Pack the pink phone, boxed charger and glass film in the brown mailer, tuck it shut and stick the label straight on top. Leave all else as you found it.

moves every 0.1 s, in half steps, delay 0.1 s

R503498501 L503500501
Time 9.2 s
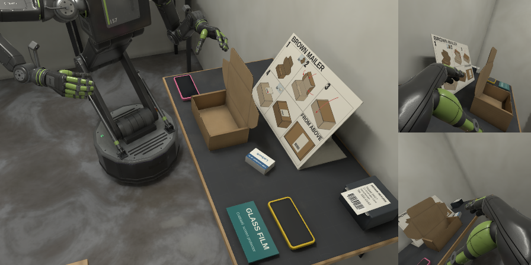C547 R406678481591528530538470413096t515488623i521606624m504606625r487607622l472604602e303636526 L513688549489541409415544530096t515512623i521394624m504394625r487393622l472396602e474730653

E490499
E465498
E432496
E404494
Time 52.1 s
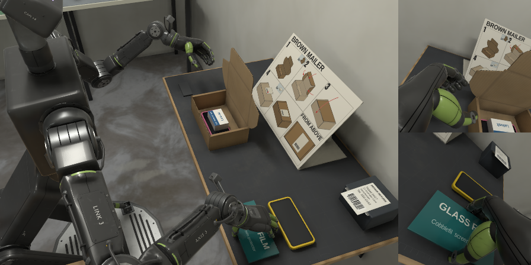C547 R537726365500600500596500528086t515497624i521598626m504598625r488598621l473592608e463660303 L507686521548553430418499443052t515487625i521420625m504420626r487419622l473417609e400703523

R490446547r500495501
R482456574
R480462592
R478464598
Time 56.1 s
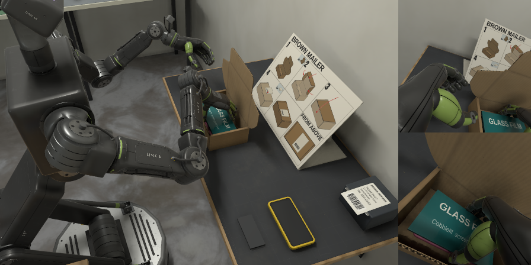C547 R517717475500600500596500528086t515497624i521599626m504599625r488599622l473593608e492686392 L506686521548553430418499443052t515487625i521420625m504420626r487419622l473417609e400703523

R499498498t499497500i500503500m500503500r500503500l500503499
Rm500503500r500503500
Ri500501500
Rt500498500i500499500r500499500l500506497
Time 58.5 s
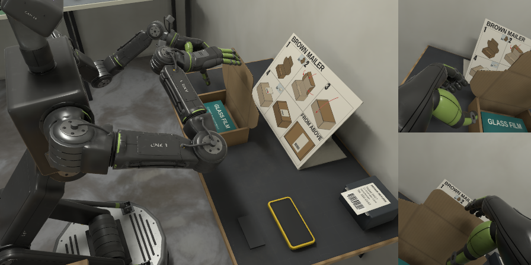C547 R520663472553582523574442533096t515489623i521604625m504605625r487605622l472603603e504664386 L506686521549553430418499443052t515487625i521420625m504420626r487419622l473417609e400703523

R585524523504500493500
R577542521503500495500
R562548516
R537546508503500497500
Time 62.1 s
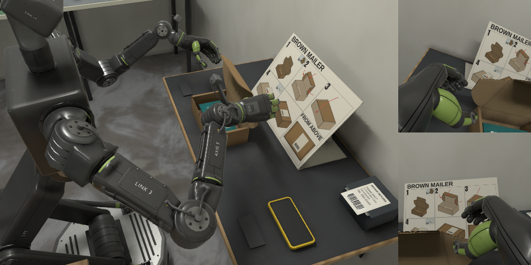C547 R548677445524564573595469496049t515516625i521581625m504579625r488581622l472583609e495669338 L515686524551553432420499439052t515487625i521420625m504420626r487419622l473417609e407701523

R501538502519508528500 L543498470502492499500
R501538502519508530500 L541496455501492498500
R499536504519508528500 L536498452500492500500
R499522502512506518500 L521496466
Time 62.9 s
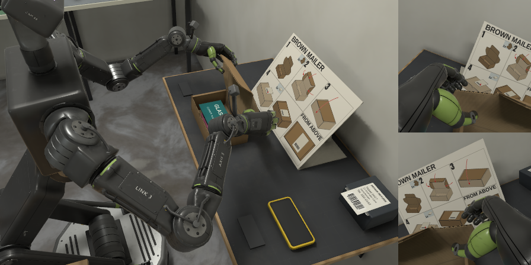C547 R548688447513553584599500485051t515514625i521580625m504580625r487581622l472583609e493676339 L529686514557553437426499433052t515487625i521420625m504420626r487419622l473417609e418701516

hold
L499498502
hold
L498498501
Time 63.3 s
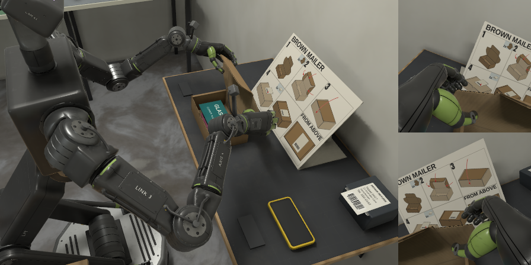C547 R548688447513553584599500485051t515514625i521580625m504580625r487581622l472583609e493676339 L529686515556553437426499433052t515487625i521420625m504420626r487419622l473417609e418701516

hold
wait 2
R499504520500508500500e507510527 L513502483500494500500
R499508541500516500500e512524555 L527504468500488500500
R497510549500522500500e511532569 L531504461501484498500
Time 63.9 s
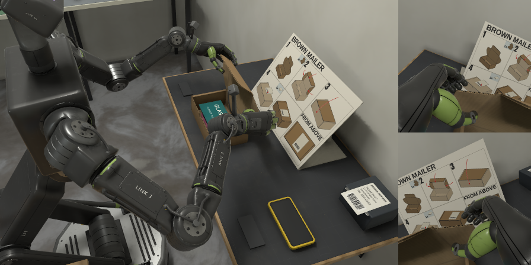C547 R548689450516553583598500481051t515514625i521580625m504580625r487581622l472583609e494678345 L531687513558553439428499431052t515487625i521420625m504420626r487419622l473417609e420702513

R496510540500524500500e507532566 L526504464501482498500
R487504526500528500500e501530558 L508502471500476500500
R478500511500534500500e498528555 L491500479500468500500t500499500e499518465
R467496506500536500500 L477494477502464501500e491518473
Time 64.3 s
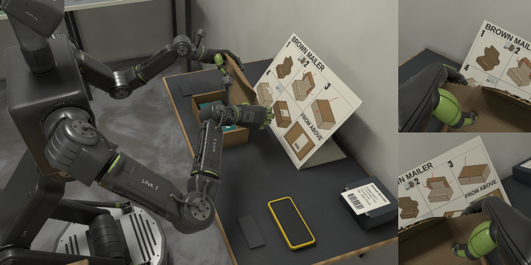C547 R548691457529553579594500466051t515514625i521580625m504580625r487581622l472583609e495683355 L535688507566553447437500422053t515488625i521420625m504420626r487419622l473417609e423705506

R458498512500536500500 L471496468502464501500e491518473
R452496525502534501500 L473496454500466500500e499516467
R452496533500526500500 L479496447502472499500e503508474
R472496505489508495500 L480496482512492501500e492496521
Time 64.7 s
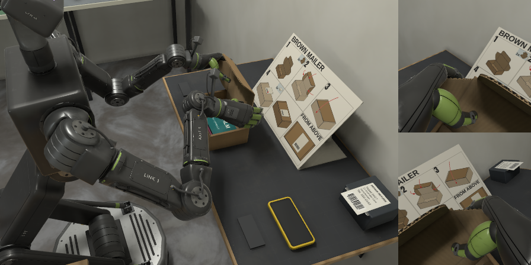C547 R540689459551553568580500440051t515514625i521580625m504581625r487581622l472584609e493689372 L530687501579553468462500407052t515487625i521420625m504419626r487419622l472417609e421709499

R493492471478488490500 L480492522524512504500e478490552
R502488453472478488500 L476490543530522504500e469484562
R501486451470478488500 L474488545530524504500
R502488455472478488500 L477488541530524504500
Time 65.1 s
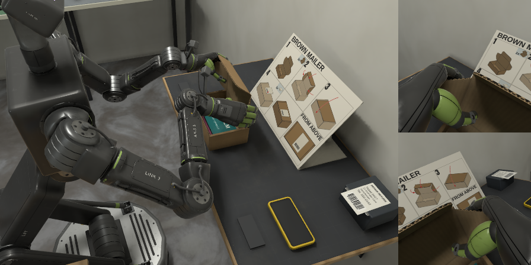C547 R539689454550559564583488446051t515514625i521580625m504580625r487581622l472583609e495686365 L526686504576559472457513411052t515487625i521420625m504419626r487419622l472417609e417707508

R504488460472476488500 L483486539530524504500
R505486464473476487500 L486486536530524504500
R505488466473478487500 L486488536530524504500
R505488466472478488500 L487488534530522504500
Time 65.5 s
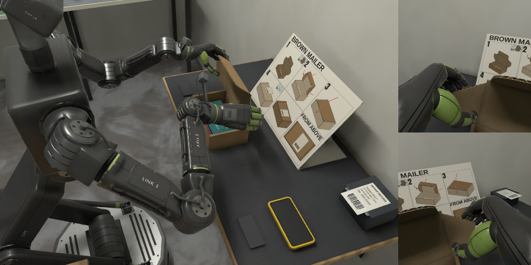C547 R540687445546567559589470465051t515514625i521580625m504580625r487581622l472583609e496680351 L522684513569567474442530425052t515487625i521420625m504419626r487419622l473417609e410701522

R507486467472478488500e502454447 L487488534530522504500
R507488465472478488500e497456448 L487488534530524504500
R505488466472478488500e492462450 L487486532530524504500
R506488470472476488500 L493488527530522504500
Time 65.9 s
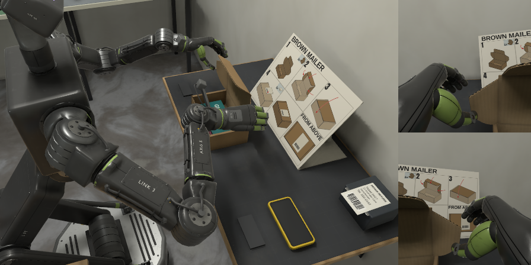C547 R541685437542576550589456491051t515514625i521580625m504580625r487581622l472583609e495669338 L519682521562576480428545447052t515487625i521420625m504419626r487419622l473417609e403690535

R510490478472476488500 L501490521530522504500
R519494497473478487500 L518496509530524504500
R526498517473478487500 L536500497530524504500
R531500531474478489500 L546502490532522504500
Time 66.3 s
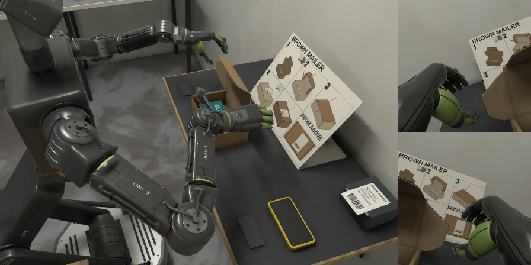C547 R544684433542581542585449513051t515514625i521580625m504580625r487581622l472583609e494665334 L520681525557581486420551469052t515487625i521420625m504419626r487419622l473417609e403683539

R533500533474478489500 L545502487530522504500
R529500532472478488500 L541500486528522505500
R523498531474480489500 L531500483524520504500
R505500528483484495500 L511498474514514504500
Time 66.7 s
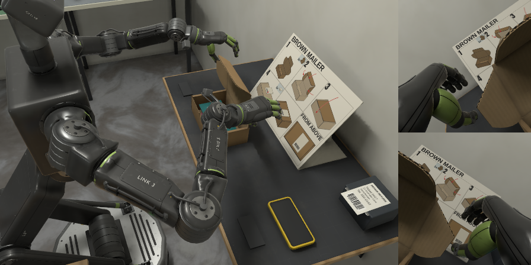C547 R551685440542585531577448537051t515514625i521580625m504580625r487581622l472583609e498661339 L530683523552585496415552494052t515487625i521420625m504419626r487419622l473417609e413678539

R486500523491490502500e510488515 L492500467502508507500
R472498521498494506500e508490510 L481498462494506509500
R463498521503494511500 L480498459489506510500
R464498526508494517500 L484498460483506510500
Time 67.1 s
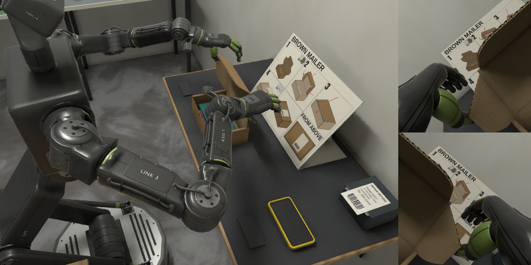C547 R550685445540587528573452548052t515513625i521580625m504580625r487581622l472583609e501659343 L530683517548588495412548503052t514487624i521420625m504419626r487419622l473417609e416676539

R468500527511492520500 L490500460478508513500
R474500526515490521500 L495500465472512511500
R481500524519488522500t502500499 L498500470469514508500t502500500
R482500522523486523500 L495502474468516504500
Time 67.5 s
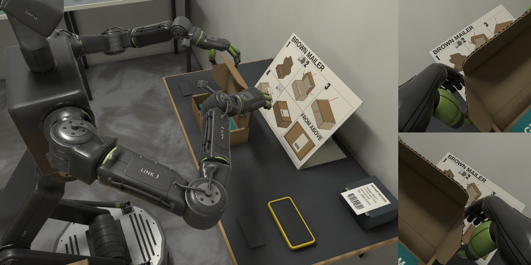C547 R543686451526589537576458549052t514513625i521580625m504580625r487581622l472583609e501659345 L528684508539589479409541503052t513487624i521420625m504419626r487419622l473417609e417676538

R480502520523484521500 L491504473468518502500t504499500
R477506515523482516500t504502500 L482510475473518501500
R471510509522482512500 L471518476480516499500t505499500
R464516503516484508500t505503501 L464524478486514498500
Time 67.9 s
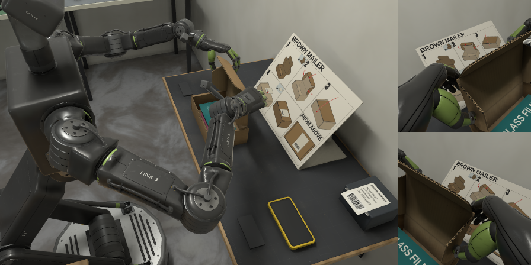C547 R538687456507585553576461552054t513511624i521580625m504580625r487581622l472583609e500661343 L526685502533583455408540506052t513487624i521420625m504419626r487419622l473417609e417679537

R461524498513486506500t505503501 L463528482490512497500t505500500
R464530495510488501500 L468534489496510493500
R469534492507492496500 L472540495499506489500
R475538491504494491500 L477540500501504490500
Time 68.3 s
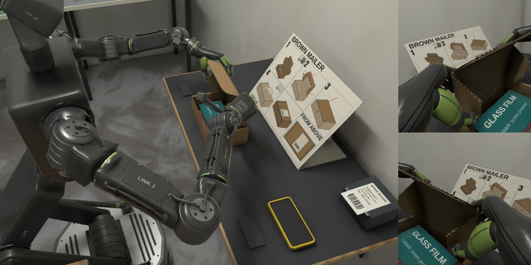C547 R531692456498579561572459556051t516514624i521580625m504580625r487581622l472583609e497665338 L519691498531578446411543512053t516487624i521417625m504419626r487419622l473417609e410684537

R482540489504496491500 L481538507502502492500i500504500e474518497
R490536485504498493500t500501500 L484532512502502492500t500500501e478514498
R496532484502500492500t499500500 L488528515502500492500i500505500
R500528485502500492500i500497500 L493516511t499499501
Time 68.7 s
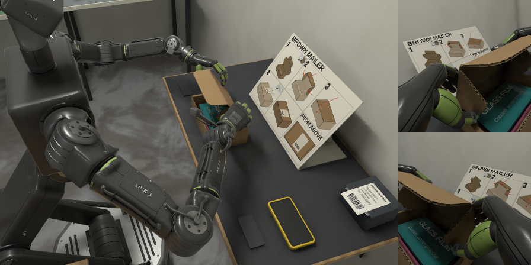C547 R527700454500577564567452557052t517514625i521582625m504580625r487581622l472583609e492672335 L515698499535576446414549514054t518487624i521417626m504419626r487419622l473417609e404688536

R502526486502500494500t499500500 Lt498498500i500502500m500501500r500503500l500503500
R500518492t499500500 Lt499492499i500503500m500502500r500505500l500505500
R499510496i500495500 Lt499488498i500504499m500504499r500504500l500504500
Rt497498500i500494500
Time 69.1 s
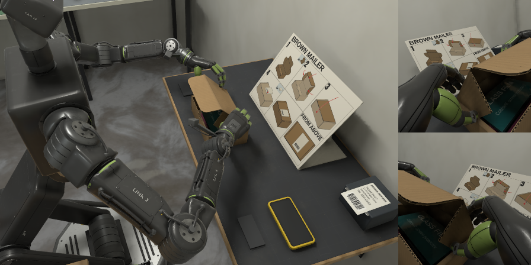C547 R527704452503575566565448556052t517515624i521584626m504582625r487581622l472583609e489675333 L514700501536576446415551514049t516484625i521419626m504421626r487423622l473421609e403690535

Ri500493499 Li500505499m500504499r500504500l500503500
Rt496497499i500493499m500498500 Lt500498500i500504500r500504500l500504500
Ri499492499 Lt501500500m500503500r500504500l500504500
R499508498498502499500t495496500m500498500 L495492505502498501500t501501500l500502500
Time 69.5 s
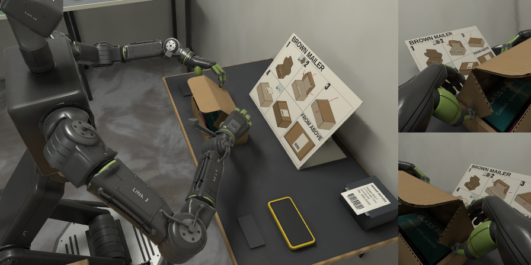C547 R527704452503576565565449556051t517516624i522583625m504581625r487581622l472583609e490675333 L515701501536576446415551514041t514478624i521421625m504423625r488427622l472425609e403690535

Ri499492500 L484470521504496501500t501504500i500499500m500499500r500497500l500497500
Rt495496500 L471444530507490504500t500509501i500496500m500494500r500490500l500492500
Rt494495500m499498500 L461424513512482509500t500512501i500493500m500491500r500488500l500489500
Ri500492500 L457418489515476514500r500491500
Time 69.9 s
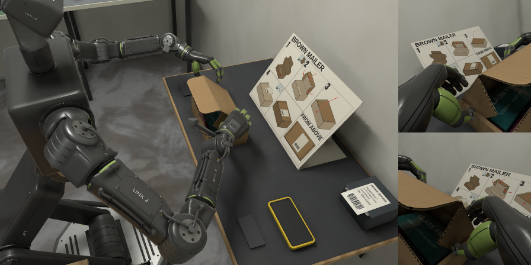C547 R527704452503576565565449556051t517515624i521582625m504581625r487581622l472583609e489676333 L511695505537578450414549512045t515482624i521421625m504422625r487424622l472422609e400685539

Rt494495500 L457418474517474515500t500505500l500495500
L463426467517474515500
Rt493494500 L477444453517474513500
Ri500492499m501499500 L495466434517474513500
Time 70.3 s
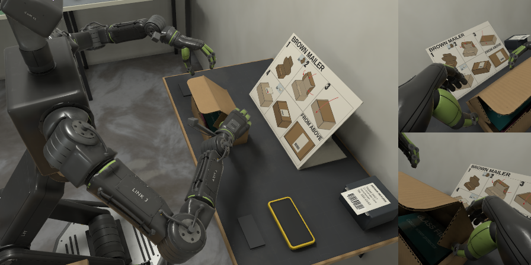C547 R527704452504576565565449556051t517515624i521581626m503580625r487581622l472583609e489676333 L503679502537587467408539501060t515491624i521416625m504416625r487416622l472413609e397674546

L510488416517476513500
Rt493494500 L520502402519478513500
Rt492494500 L523508397519478513500
L520506408518480511500
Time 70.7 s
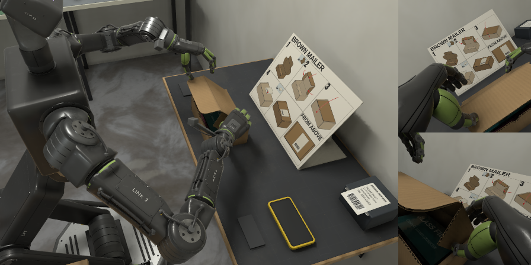C547 R527703452503576565565449556051t516514624i521580625m504580625r487581622l472583609e489676333 L504676486533593485406531488060t515491624i521416625m504416625r487415622l472413609e417675539

Rt492493500 L509504449
Rt491493500i499492499 L500500484
hold
L498498501500500500500
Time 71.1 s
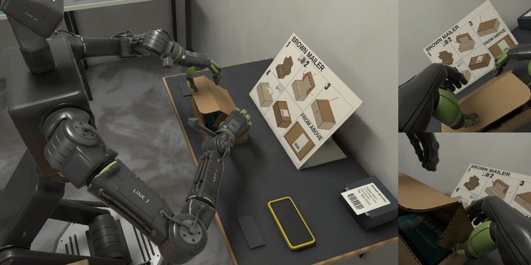C547 R527703452503575566565449556050t516515625i521580625m504580625r487581622l472583609e489676334 L506677474529595495406528482060t515491624i521416625m504416625r487415622l472413609e432675530

Rt491492499
Rm500500499
hold
L498500499
R499510496t491491499m500500501 L498514499
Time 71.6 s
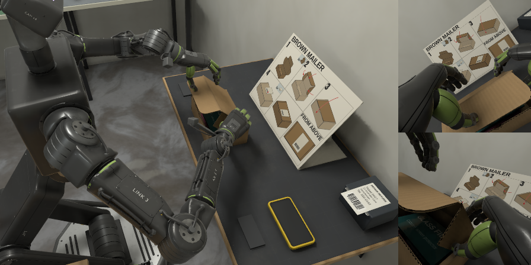C547 R527703452503575566565449556050t516514625i520580625m504580625r487581622l472583609e489676333 L506677474529595495406528482060t515491624i521416625m504416625r487415622l472413609e432675530

R499508496i501493500 L501534498502496501500
L504546499
Rt491491499 L506550500
Ri500494499 L514546504
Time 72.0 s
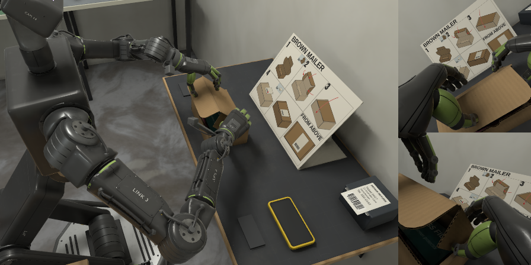C547 R527703452503576565565449556050t516514625i521578626m504580626r487581622l472583609e489676334 L507685474529596496406528480061t515492624i521416625m504416625r487415622l472413609e431678529

Rt490491498 L519544505
Rt491490498i500497499 L523542506t501498500
Ri500499500 L521538506t500497500
R503506495t491489499i500501500 L515536504
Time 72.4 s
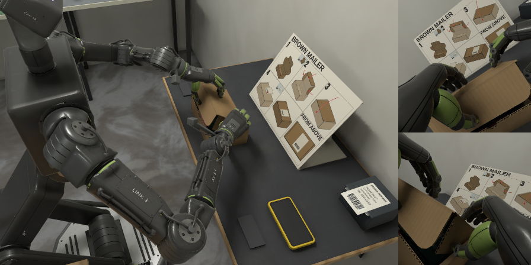C547 R526703452503576565565449556047t515515624i521574625m504580626r487581622l472583609e489676334 L511694476529596496406527480063t515493624i521416625m504416625r487415622l472413609e428682528

Rt491486500i500507501m500503500r500502500l500502500 L508538502500500500500t500499500i500497500m500497500r500497500l500498500
R504496486t492483499i500510500m500505499r500505500l500504500 L502532499498500506500t500502500i500494500m500494500r500494500l500495499
R504482476497504497500t493482499m500505500e499476481 L500530500496500514500t500502500i500494500m500495500l500495499e505498497
R510472453495508495500t494483498i500505500m500503500l500503500 L491522496495500517500t500501501i500495501m500497501
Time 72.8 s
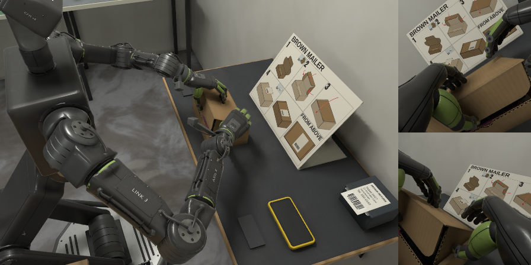C547 R527702449504576564566449556066t508502624i521583625m504584625r487585622l472587609e489674331 L513701476525597495405523480075t515499624i521410625m504408624r487410622l472409609e427684527

R518462432496512493500t502494499i500497500m500498500r500498500l500499500 L475516493497500518500t500498501i500498500r500499500
R526466416494516490500t507512501i500488500m500488500r500488500l500488500 L459514489498500514500m501500501
R536472412495518488500t507514502i500488500m500488500 L452512487t500491500i500505500m500505500r500501500
R549482418495518488500t505515501i500488500m500488500r500488500l500489500 L449516489t500490500i500506501m500507500
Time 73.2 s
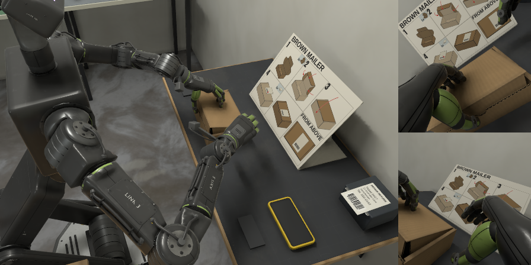C547 R534696432517578561568446550054t513506624i521575625m504576626r487576622l472577609e483667320 L507703474517598494403516480075t515495625i521408625m504402625r487409622l472409609e426685528

R561494425492518490500t502512501i500495500m500495500r500494500 L455522492498500499500t500491500i500506501m500508500
R573502428492520490500t501511500i500495500m500495500r500494500l500495500 L460524496499500498500t500506500i500499500r500499500
R577502429495520488500t501511500i500496500m500496500r500496500l500496500 L462524496501500498500m500506500r500499500
R575502429495520488500t500511500i500497500 L472516497
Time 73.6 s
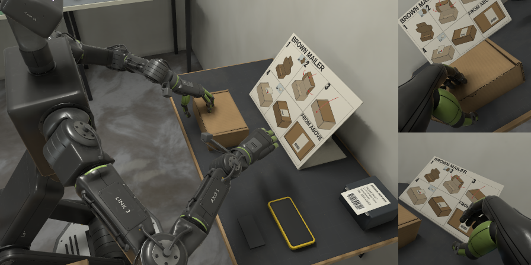C547 R550695416531578554570443543033t515520624i521568625m504568626r487568622l472571609e479664315 L499707473520598494404518479071t515494625i521411626m504405625r487409622l472409609e420688529

R575500427492520490500t501507499i500496499m500497499 L482510497m500507501
R575502429492520490500t500501500i500499500m500499500 L494486507497504510500m500510502
R574502431493518488500t500507498i500496499m500498499 L502456517497508520500m499512501e527458515
R574502431493518488500t500499500i500501500m500501500 L511446536497518520500
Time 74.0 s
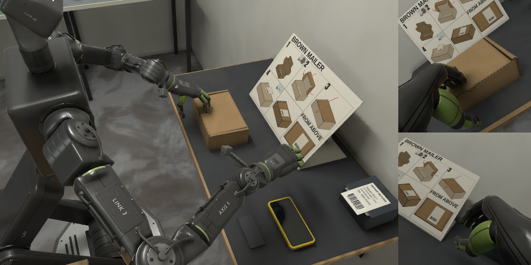C547 R565696402543578546571440537025t515526624i521565625m504566625r487567622l472569609e478663314 L497706473516598493403515481072t515497625i521410626m504410626r487409622l472409609e419688530

R575502429495520488500t500506499i500498500m500499500 L515460552498528516500m500499500
R573502428495520488500t500498501i500503501m500501501 L519478563498534514500m500496500
R573500428493520488500t500504500i500499500m500499500 L519482567499536512500
R571504434492520490500t500498501i500502500m500501500 L519482567499534510500
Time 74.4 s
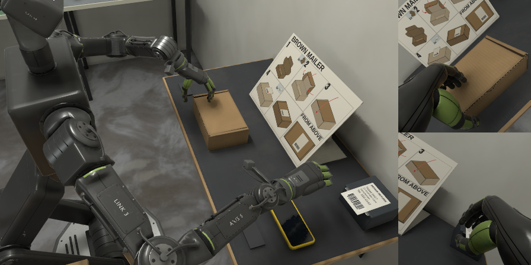C547 R584697384556575534570435529022t515529624i521565625m504566625r487567622l472569609e479667316 L501699486501600491400501506072t515497625i521410626m504411626r487409622l472409609e419676538

R567510441494520490500 L518484565501534511500m500499500
R559520458494518490500 L520484565501536511500
R548532475494514490500 L520484565499536510500
R527526491498510493500 L518484565499536510500
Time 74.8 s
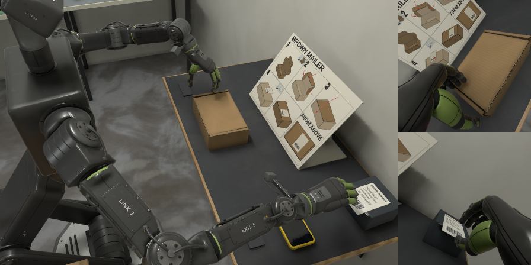C547 R598702374565573523569431523023t515528624i521566625m504567625r487567622l472569609e482674324 L505695500490599493405493531072t515497625i521410626m504410626r487409622l472409609e421669540

R508510500 L519484563501536511500
R498498499498502499500 L511488544500526506500
L501494519
L497498503502502501500
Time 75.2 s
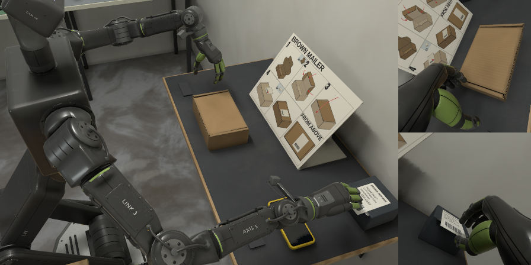C547 R599704374566572521569431522024t515528624i521566625m504567625r487567622l472569609e483677325 L508693509483598495413488548072t515497625i521410626m504410626r487409622l472409609e425666539

hold
hold
hold
R497496503
R497494505
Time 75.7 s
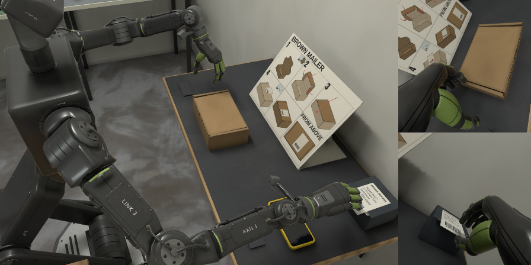C547 R599704374566572521569431522024t515528624i521566625m504567625r487567622l472569609e483677326 L508693509483598496413487548072t515497625i521410626m504410626r487409622l472409609e426665538

hold
hold
hold
R505508503504498486500
R510522501509498473500
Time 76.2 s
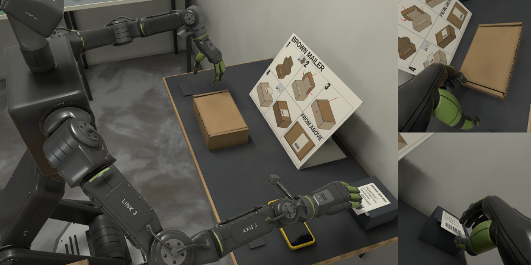C547 R599703374567571522568430522024t515528624i521566625m504567625r487567622l472569609e482680328 L508693509483598496413487548072t515497625i521410626m504410626r487409622l472409609e425665538

R511538497509500475500
R516532496505502481500e496570586
R522520504503502488500
R526512511
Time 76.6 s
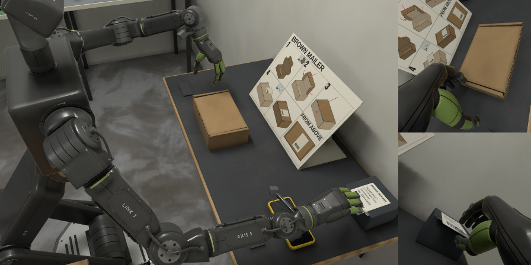C547 R603708375577559526556419519024t515528624i521566625m504567625r487567622l472569609e480694340 L508694509483598496413487548072t515497625i521410626m504410626r487409622l472409609e425665538

R522498510501500498500
hold
hold
Rt500501500m500499500r500498500l500498500
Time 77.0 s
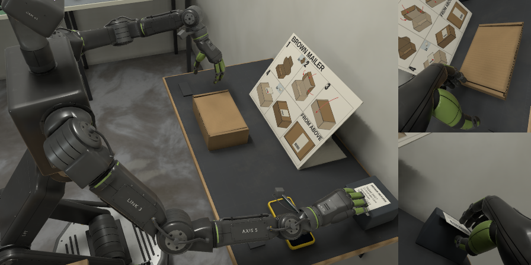C547 R608710376578557526554418519024t515528624i521566625m504567625r487567622l472569609e484694348 L508694509483598496413487548072t515497625i521410626m504410626r487409622l472409609e425665538

R498496499t500505500i500496500m500495500r500494500l500495500
Rl500494500
R499496502t500505500i500496500m500495500r500494500l500494500
Rt500505500i500496500m500495500r500494500l500494500
